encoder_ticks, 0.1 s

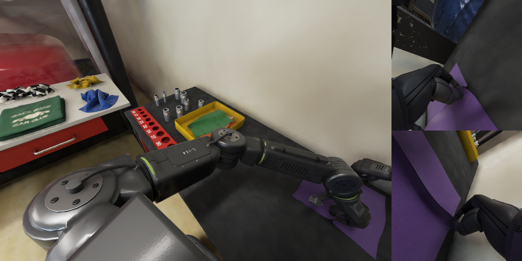R joints 75 35 -77 36 116 -58 -94, 695 -311 27, 33 -9 -94, 27 96 0, 0, tips 13 33 103, 14 47 105, 6 38 53, -9 36 47, -18 35 43. L joints 75 -11 -89 61 87 -48 -43, 478 -252 28, 25 -7 -97, 27 96 0, 0, tips 12 -32 104, 14 -45 104, 6 -38 53, -8 -36 47, -18 -35 43. Torso joints 595. Base. Head 36 44. Camera 121 46 520, 58 43 -69, 59 -81 0
2904,2445,1168,2456,3364,1383,983,0,13,33,103,14,47,105,6,38,53,-9,36,47,-18,35,43,2900,1918,1037,2741,3034,1500,1562,0,12,-32,104,14,-45,104,6,-38,53,-8,-36,47,-18,-35,43,595,0,0,2048,2460,2544

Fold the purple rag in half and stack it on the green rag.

2916,2460,1166,2484,3357,1377,1004,0,13,36,103,14,42,103,6,37,53,-9,36,48,-18,35,44,2913,1922,1045,2754,3036,1488,1573,0,13,-38,102,15,-42,103,6,-37,55,-8,-36,48,-18,-34,44,595,0,0,2048,2460,2544
